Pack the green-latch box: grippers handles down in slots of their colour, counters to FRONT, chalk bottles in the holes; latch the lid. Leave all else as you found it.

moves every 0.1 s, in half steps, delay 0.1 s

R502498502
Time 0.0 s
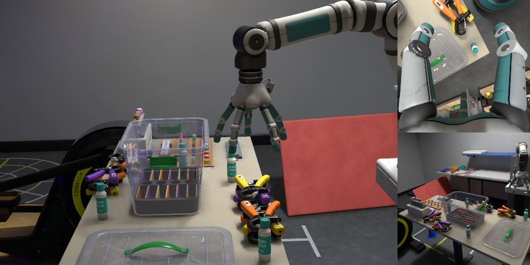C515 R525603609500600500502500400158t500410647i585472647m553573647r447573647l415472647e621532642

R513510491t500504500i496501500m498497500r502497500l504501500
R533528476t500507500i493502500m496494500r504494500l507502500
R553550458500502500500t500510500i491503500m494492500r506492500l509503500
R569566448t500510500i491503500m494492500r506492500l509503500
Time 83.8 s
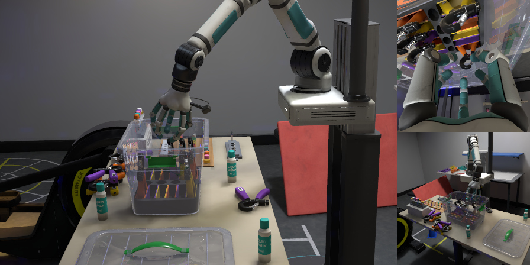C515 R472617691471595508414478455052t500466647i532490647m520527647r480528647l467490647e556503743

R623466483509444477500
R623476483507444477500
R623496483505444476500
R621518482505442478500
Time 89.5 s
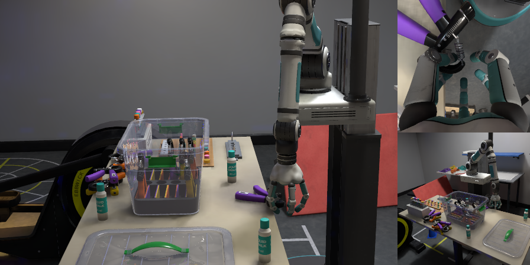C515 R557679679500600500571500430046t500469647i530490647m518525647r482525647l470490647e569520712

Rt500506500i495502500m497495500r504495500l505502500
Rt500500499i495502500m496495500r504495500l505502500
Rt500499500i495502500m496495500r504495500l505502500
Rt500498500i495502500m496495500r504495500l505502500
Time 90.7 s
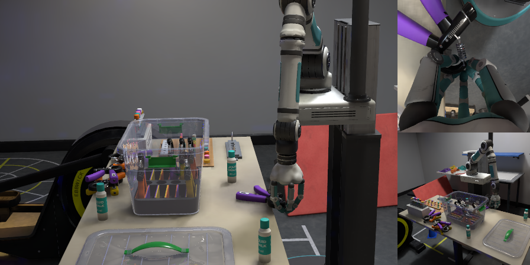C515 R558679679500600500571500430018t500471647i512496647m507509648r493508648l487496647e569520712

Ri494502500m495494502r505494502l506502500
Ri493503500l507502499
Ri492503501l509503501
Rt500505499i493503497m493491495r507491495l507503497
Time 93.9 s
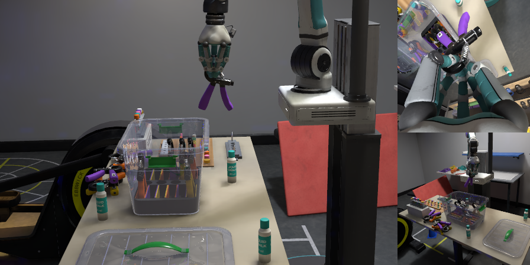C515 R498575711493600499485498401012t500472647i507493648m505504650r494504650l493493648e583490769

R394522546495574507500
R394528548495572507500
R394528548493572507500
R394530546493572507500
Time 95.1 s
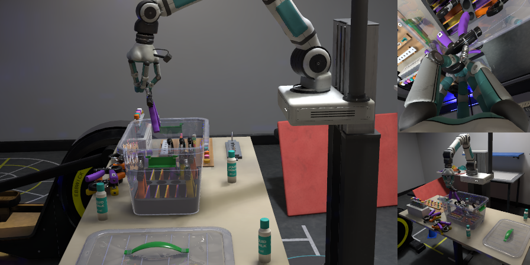C515 R441589734483599499402483491012t500472647i507493648m505504650r494504650l493493648e547503762

hold
hold
hold
R504498502
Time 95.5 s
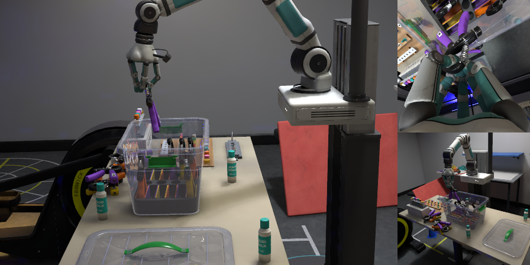C515 R441590734483599499402483491012t500472647i507493648m505504650r494504650l493493648e547503762

R506498503
hold
hold
hold
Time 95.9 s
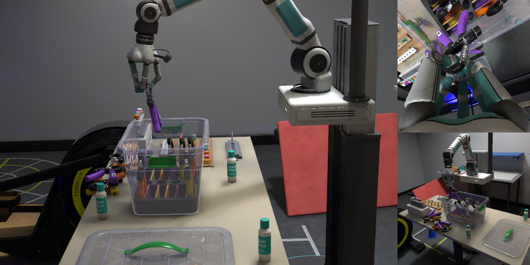C515 R441590734483599499402483490012t500472647i507493648m505504650r494504650l493493648e547503762

R504502502503502510500
R504508502504504521500
R506512501505504525500
R506514503505504527500
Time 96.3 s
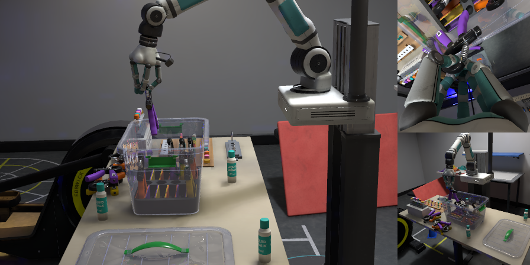C515 R441592734471596502404472492012t500472647i507493648m505504650r494504650l493493648e552500762

R506516503504504531500
R506518503504504531500
R506532503505504527500
R504550502503504523500
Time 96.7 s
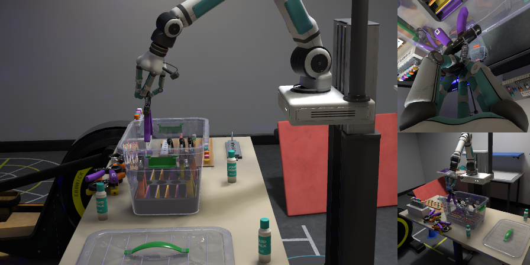C515 R441597735452587507412452493011t500473647i507493648m505504650r494504650l493493648e557497762

R504570500
R504582500502500504500
R502582502
R502574502
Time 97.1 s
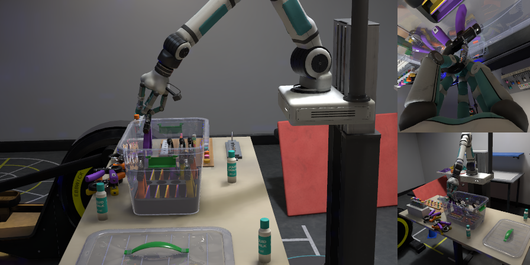C515 R441614734447584508415447493011t500473646i507493648m505504650r494504650l493493648e551501759

R503562504
R503548504
R504526502
hold
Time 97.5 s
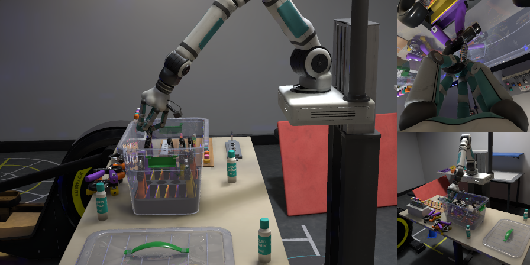C515 R441625734447584508415447493011t500473646i507493648m505504650r494504650l493493648e546504757

hold
hold
hold
hold
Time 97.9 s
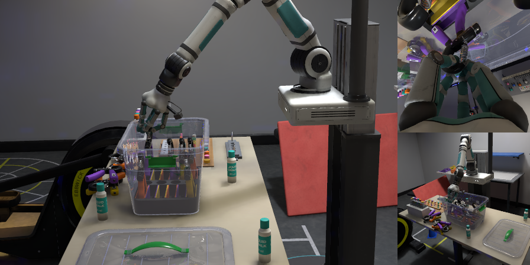C515 R441625734447584508415447493011t500473646i507493648m505504650r494504650l493493648e546504757

R500496502
hold
hold
hold
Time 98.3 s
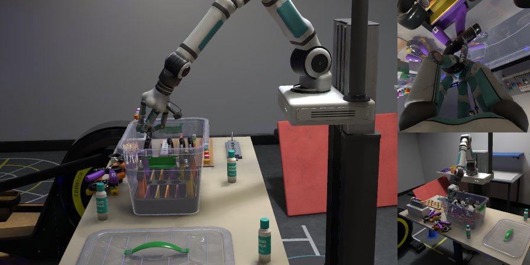C515 R441624734447584508415447493011t500473646i507493648m505504650r494504650l493493648e546504757

R504500502500500504500
R504504502499498506500
R502508502
R502514502500498502500
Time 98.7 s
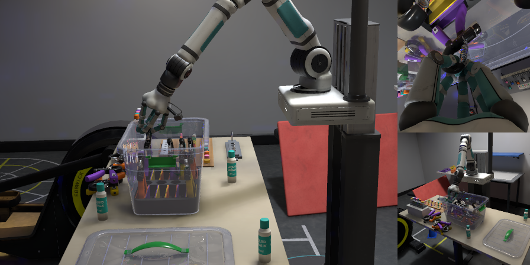C515 R441626734445583507417445493011t500473646i507493648m505504650r494504650l493493648e546504757

R504518502
R504522502498500502500
R502520502
R502518502
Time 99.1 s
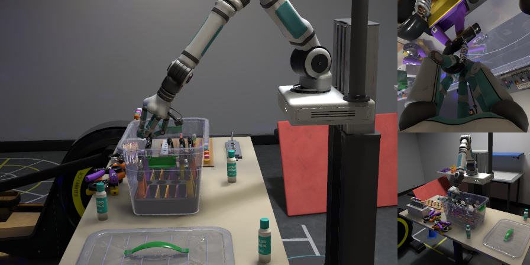C515 R441631734444582506417444493011t500473646i507493648m505504650r494504650l493493648e543506756

R504510500
hold
hold
R502496502
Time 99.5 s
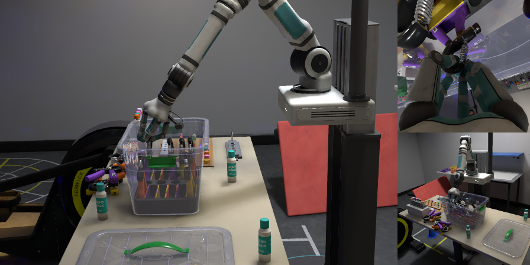C515 R441632734444582506417444493011t500473646i507493648m505504650r494504650l493493648e543507756

R502498502t500503499i496505497m495495497r506495497l504505497
R503498504t500501500i499502499m498499499r502498499l502502499
Rt500499500i501500500m500500501r500501500l499500500
R505496505m501501500r500501499
R508498503i501500500m501502499r500501498
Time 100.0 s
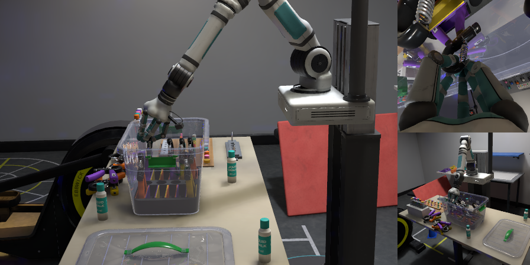C515 R441632735444582506417444493015t500471647i508492648m506505651r493505651l492493648e543507756

R508498503t500500499m500501497r498503498l499500499
R505498505t500498500i503499500m501503498r497504498l497500500
R505498505t500494500i508499500m503506498r496507498l492499500
R507498505t500490499i514499499m506511498r494511498l486499500
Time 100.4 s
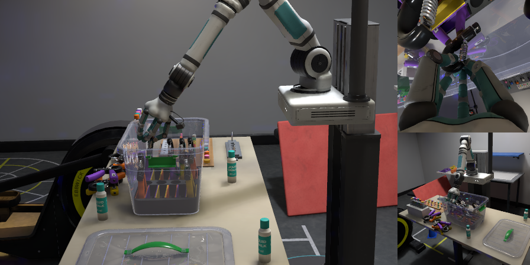C515 R442632735444582506417444493020t500468647i509492648m508508649r492508649l490492647e543506756

R508498503t500487498i519498499m509515498r491515498l482497499
R508496503t500487498i518497499m511517499r490516499l483497499
R507498505t500495500i513498500l488498500
Rt500501501
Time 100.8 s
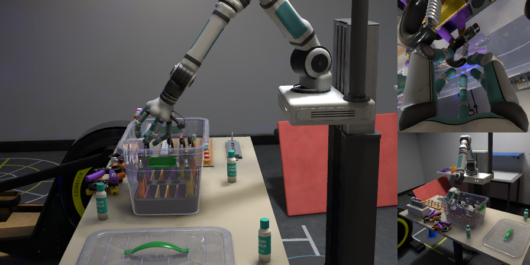C515 R443632735444582506417444493054t500453646i528490646m517523646r483523646l472490646e544506756

R505500505t500505501
R506498503t500505500i501500500
Rt500504500
R504498502t500503500
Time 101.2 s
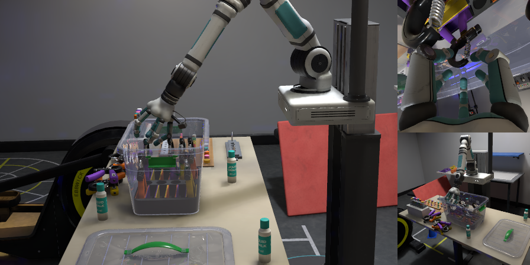C515 R444632736444582506417444493058t500457646i532489647m520528646r480527647l468489647e544506757

Rt500503500
Rt500503500
Rt500503500
Rt500503500
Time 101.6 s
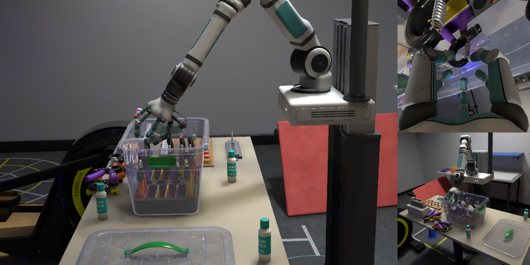C515 R444632736444582506417444493055t500461646i532489646m520528646r480527647l468489647e544506757

hold
Rt500503500
hold
R502496502t500502500
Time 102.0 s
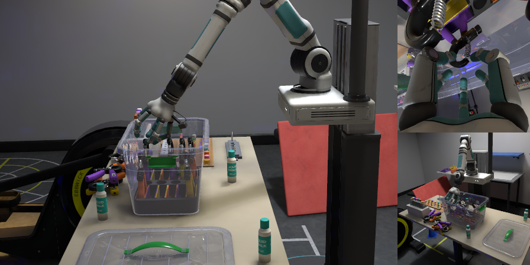C515 R444632736444583506417444493053t500465646i532489646m520528646r480527647l468489647e544506757

R502480502
R500458504
R494444515500502496500
R487442527499502492500
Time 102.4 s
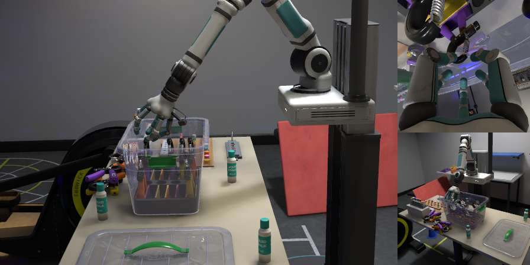C515 R444627736444583506417444493052t500466646i532489646m520528646r480527647l468489647e548503759

R480442530497502490500
R475438539496502485500
R468430549496502481500
R460436562496502481500
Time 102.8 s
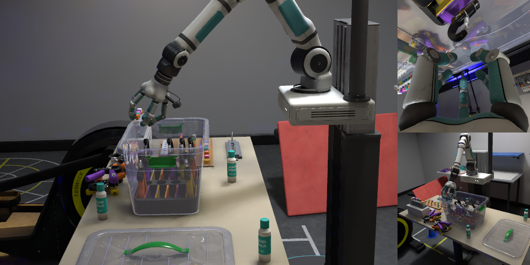C515 R439614744452588506412452496052t500466646i532489646m520528646r480527647l468489647e549501764

R450456579494504483500
R442484594494506483500
R438516595496506483500
R441544592496504483500
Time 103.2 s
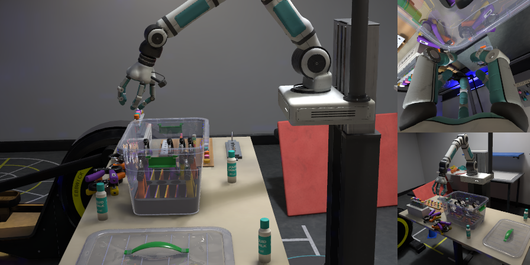C515 R428607761464593504407464500052t500466646i532489646m520528646r480527647l468489647e539507770

R445560586496504481500
R450566583496506481500
R453566577498506484500
R457560569498504486500
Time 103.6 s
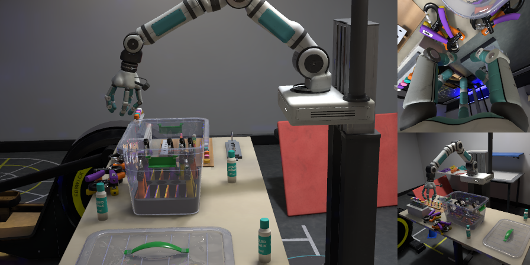C515 R414623780480598502402480505052t500466646i532489646m520528646r480527647l468489647e522523777

R469544555499504488500
R482528536499502492500
R492512515
hold
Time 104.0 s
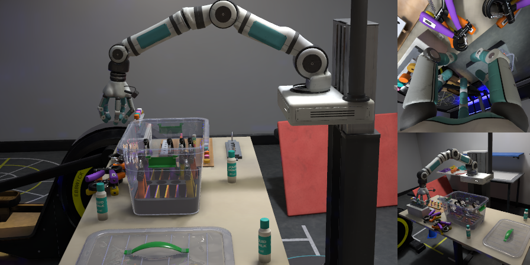C515 R409630788487599501401487507052t500466646i532489646m520528646r480527647l468489647e515535781

hold
hold
R502498502
R500508502
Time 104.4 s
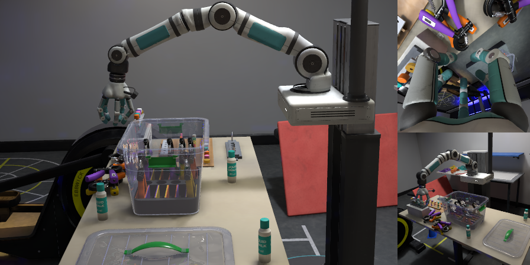C515 R409630788486599501401486507052t500466646i532489646m520528646r480527647l468489647e515535781

R494532503
R486558502
R480582502
R478594501
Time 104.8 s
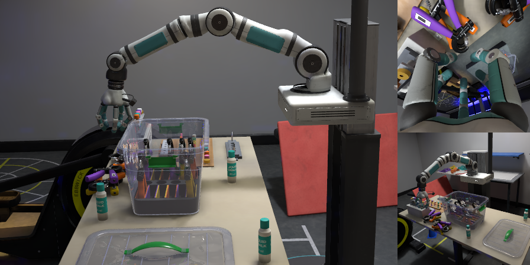C515 R406644789487599501401487507052t500466646i532489646m520528646r480527647l468489647e511544781

R475594503500502502500
R475584503
R477570503
R479556504
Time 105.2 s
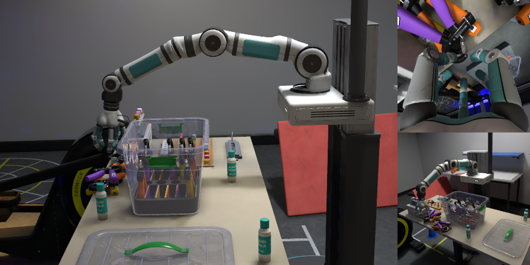C515 R400662789486599501401486508052t500466646i532489646m520528646r480527647l468489647e505563781

R481544504
R488532503
hold
hold
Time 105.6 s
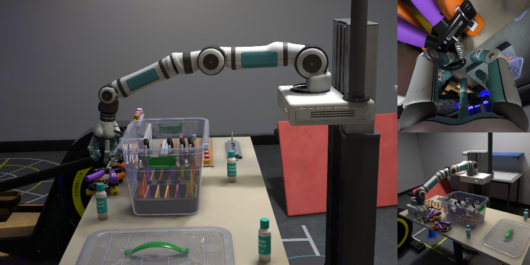C515 R397667789486599501401486508052t500466646i532489646m520528646r480527647l468489647e504576781

R502498500
hold
hold
Rt500499500i498501500m499498500r502498500l503501500
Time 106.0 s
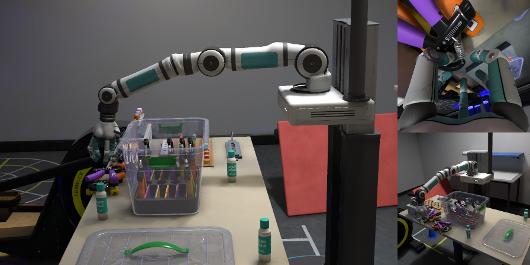C515 R397668789486599501401486507052t500466646i532490646m520528646r480527647l468490647e504576781

Ri496501500m497496500r503496500l505502500
Ri496501500r503496500
Ri495501500m497496500r503496500l505502500
Ri495502500m497496500r503496500l505502500
Rm497496500r503496500l505502500
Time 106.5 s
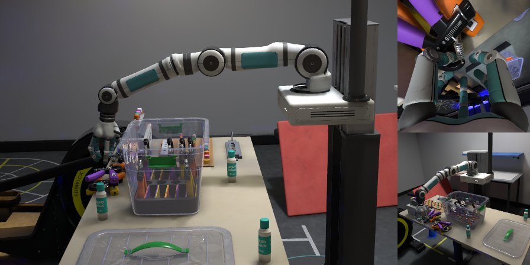C515 R397667789486599501401486507044t500465646i527491647m517523647r484522647l474492647e504576781

Ri495502500m497496500r503496500l505501500
Ri495502500m497496500r503496500l505501500
Ri495501500m497496500r503495500l505501500
Ri495502500m497496500r503495500l505502500
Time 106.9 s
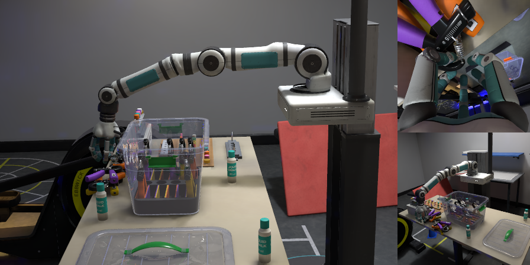C515 R397667789486599501401486507038t500465646i522493647m514519647r487518647l479493647e504576781

Ri495502500m497496500r503495500l505502500
Ri495502500m497496500r504495500l506502500
Ri495502500m497496500r504495500l506502500
Ri495502500m497496500r504495500l506502500
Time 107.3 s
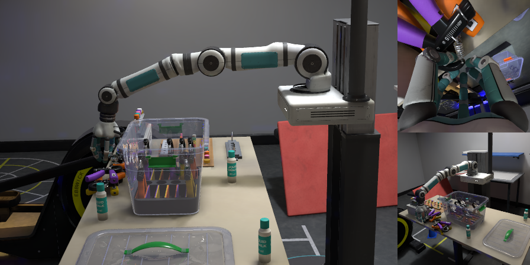C515 R397667789486599501401486507029t500466646i517495647m511514647r491513647l485495647e504576781

Ri494502499m497495499r504495499l506502499
Ri494501499m496495499r504495499l506502499
Ri494501499r504493501l507503501
Ri495502500m497496500r504493501l507503501
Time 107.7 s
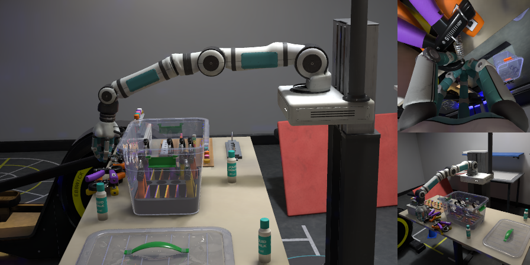C515 R397667789486599501401486507022t500466646i511496647m508510647r494509648l491496648e504576781

Ri495502501m496495499r504494500
Ri494503502m495494501
Rm494493500r504494497
Rt500503499i494504494m495494494r506490494l509505495
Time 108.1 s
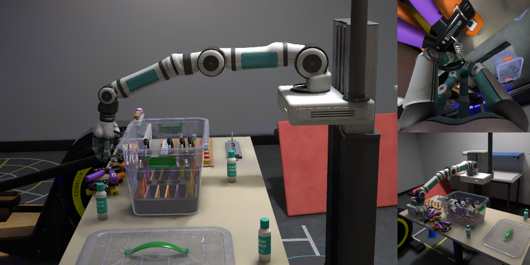C515 R397667789486599501401486507021t500466646i508496651m507509651r495508651l493495651e504576781

R506490501
R508470501t500503499i494504493m495494493r507491495
R510450501l509506496
R512440501i494504496
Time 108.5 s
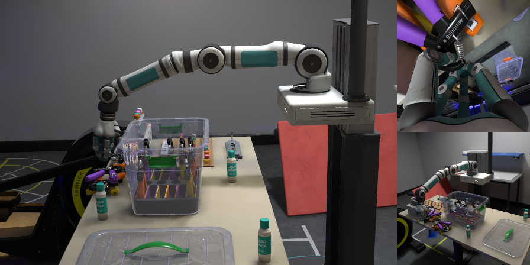C515 R398664789486599501401486507019t500467646i507496647m507508648r496507651l494495650e504569781

R516436502
R522432503
R530428502
R538426503
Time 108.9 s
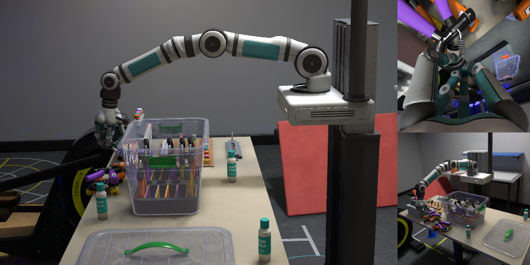C515 R402649789485599501401485507019t500467646i507496647m508508648r496507651l495495650e508552781

R548426502
R558430503
R564430504
R566430504
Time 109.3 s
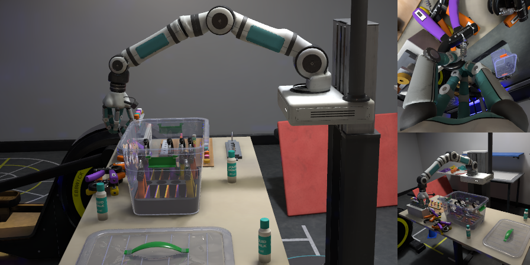C515 R412636790485599501401485507019t500466646i507496647m508508648r496507651l495495650e517532781

R556420503
R536400500
R516382500
R504372500
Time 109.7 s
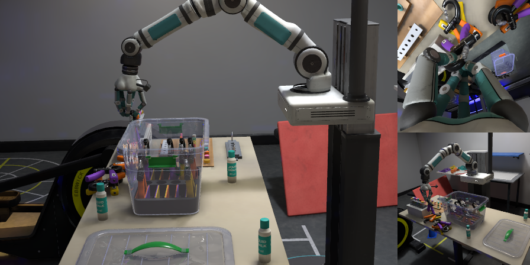C515 R422617790485599501401485507019t500466646i507496647m508508648r496507651l495495650e527518781

R502370498
R503370490
R507378473500498500500
R515396441500496500500
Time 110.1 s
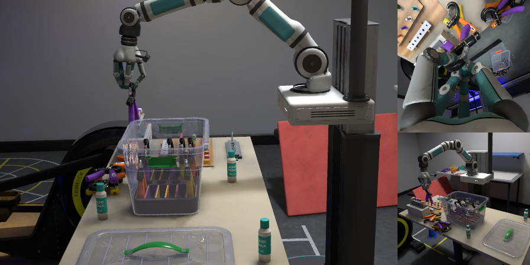C515 R422590789485599501401485507019t500466646i507496647m508508648r496507651l495495650e533512779

R523428412500496500500
R525466390500494500500
R528494381500494500500
R529510377500494500500
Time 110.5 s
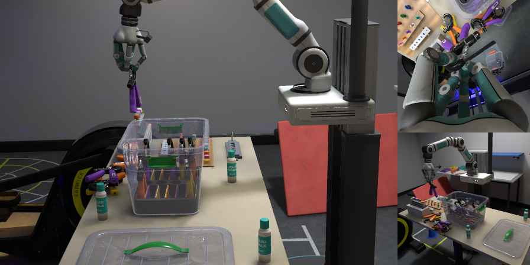C515 R427578765485599501401485503019t500466646i507496647m508508648r496507651l495495650e538507771

R529516377500494500500
R529518379500494502500
R529516379498494502500
R531516379498494500500
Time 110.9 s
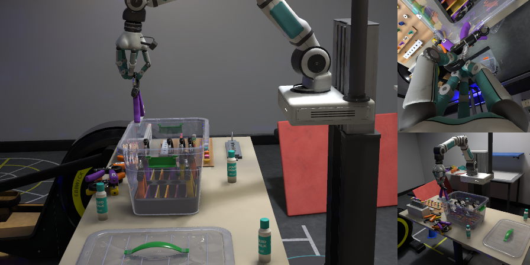C515 R433582738484599501401484499019t500466646i507496647m508508648r496507651l495495650e542506762

R529516379500494500500
R529516379500494502500
R529516379
R528514383500496502500
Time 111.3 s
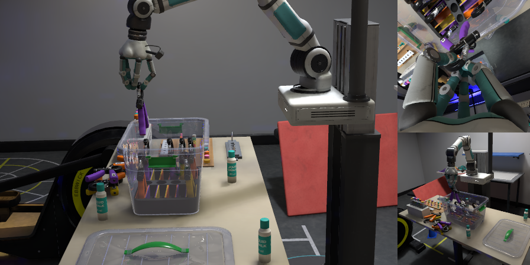C515 R438586715483599500402483495019t500466646i507496647m508508648r496507651l495495650e542508753

R525514396500494500500
R520510420
R514506447498498500500
R509500477
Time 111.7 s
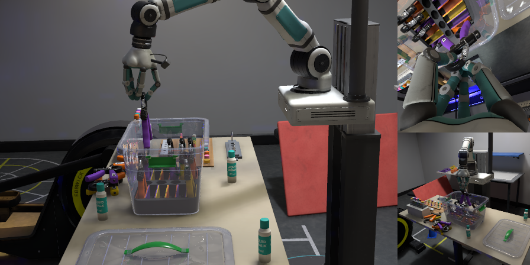C515 R443589693483598500402483492019t500466646i507496647m508508648r496507651l495495650e541512745

hold
hold
hold
R512520503501504508500
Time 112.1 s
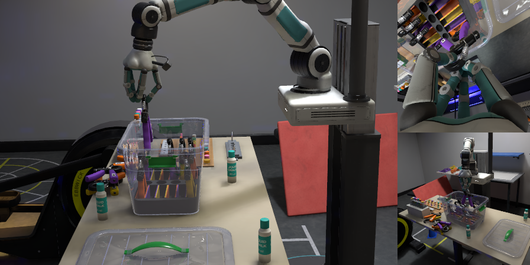C515 R443589693483598500402483492019t500466646i507496647m508508648r496507651l495495650e541512745

R520546504502508514500
R522566505502508514500
R516574504503506512500
R510580503501504508500
